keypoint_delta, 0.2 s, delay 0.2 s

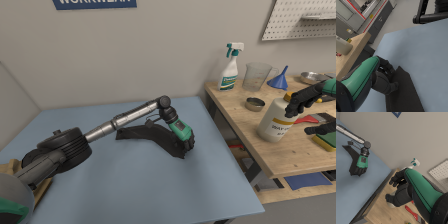R 294 205 209, -9 97 24, -34 -26 90, 30, tips 15 24 124, 21 69 125, 4 69 125, -13 70 122, -28 72 109. L 42 490 347, 0 100 -1, -81 0 59, 31, tips 15 -24 124, 21 -70 125, 4 -69 125, -12 -70 122, -27 -72 109. Base. Head 14 33. Camera 1317, -2 63 77, 100 3 0

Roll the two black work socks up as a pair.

R500500500502501497499499505t500500500i500500500m500500500r500500500l500501500 L499506500504499498497500503t500500500i500500500r500500500l500500500
